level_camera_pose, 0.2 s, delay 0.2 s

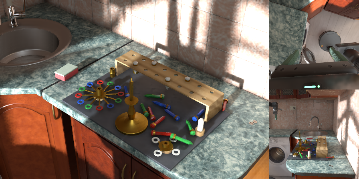R -722 672 1067, 1 100 0, 92 -1 -38, 110. Base. Camera 996, 0 60 80, 100 0 0
R320668517501600500592499462110 B500500500

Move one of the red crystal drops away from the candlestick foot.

R320668517500600500592500462110 B536431500
